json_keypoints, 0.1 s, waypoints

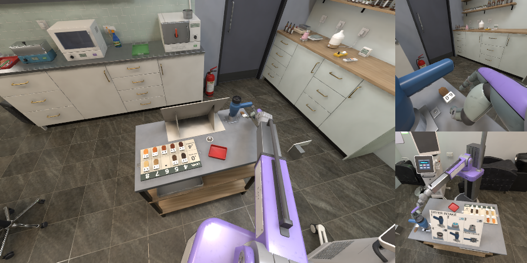R 908 104 62, 31 56 -76, 87 -49 0, 23, tips 15 18 122, 15 77 123, 6 36 86, -8 31 79, -18 32 70. Base. Head 20 50. Camera 29 198 818, 60 22 -77, 34 -94 0
{"arm": {"points": [870.4, 35.9, 153.2, 889.1, 114.2, 61.6, 926.8, 93.2, 61.5], "thumb": [15.1, 18.2, 121.8], "index": [15.3, 76.5, 123.0], "middle": [6.5, 36.2, 86.5], "ring": [-8.5, 31.4, 78.5], "little": [-17.9, 32.4, 70.1]}, "base": [0.0, 0.0, 0.000], "head": [0.348, 0.872]}

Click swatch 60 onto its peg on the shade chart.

{"arm": {"points": [902.1, 61.4, 132.4, 919.4, 140.4, 40.8, 959.7, 117.9, 40.7], "thumb": [15.1, 16.2, 121.8], "index": [15.3, 78.5, 123.0], "middle": [6.5, 36.3, 85.4], "ring": [-8.3, 31.5, 77.1], "little": [-17.5, 32.9, 70.1]}, "base": [0.7, -0.3, 0.000], "head": [0.339, 0.872]}
